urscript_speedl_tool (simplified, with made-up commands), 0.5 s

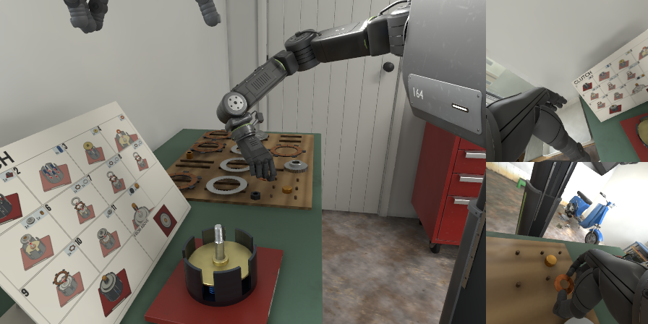R 44 369 769, 10 99 7, 52 0 -85, 16, tips 14 19 91, 14 58 92, 5 37 57, -8 35 51, -18 34 46. L -76 -10 301, 0 100 0, 100 0 5, 81, tips 13 10 103, 18 -89 104, 3 -90 105, -11 -90 102, -24 -88 86. Base. Camera 410, -1 38 92, 100 3 0

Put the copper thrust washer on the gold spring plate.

right: speedl(in_tool([-0.157, 0.164, -0.118, -0.05, 0.05, 0.34]), a=5)
right: rq_move(250)
right: set_thumb([0.001, 0.006, -0.001])
right: set_index([0.002, -0.006, -0.003])
right: set_middle([0.000, 0.000, -0.004])
right: set_ring([-0.002, 0.002, -0.004])
right: set_little([-0.001, 0.002, -0.003])
left: speedl(in_tool([-0.001, -0.001, 0.000, 0.00, 0.00, 0.00]), a=5)
left: rq_move(0)
left: set_thumb([0.000, 0.000, 0.000])
left: set_index([0.000, 0.000, 0.000])
left: set_middle([0.000, 0.000, 0.000])
left: set_ring([0.000, 0.000, 0.000])
left: set_little([0.000, 0.000, 0.000])
set_base([0.000, 0.000, 0.000])
